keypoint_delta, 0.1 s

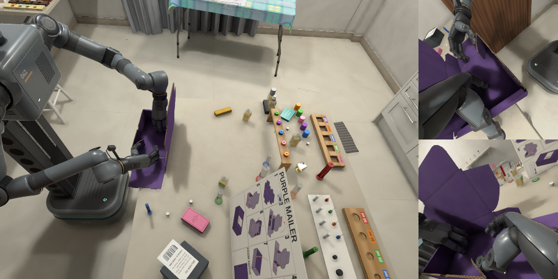R -222 883 607, 6 38 92, 98 16 -13, 54, tips 18 12 123, 27 83 125, 6 83 125, -16 83 121. L -191 905 794, 2 95 33, 1 -33 95, 94, tips 17 9 123, 29 -102 125, 6 -101 125, -18 -102 121. Base. Camera 941, 5 80 60, 100 -6 0

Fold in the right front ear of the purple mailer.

R495502452514489509525493495t500494500i500501500m500503500r500501500 L501509498499494508498502502t499500501i500500500m500486498r500500500
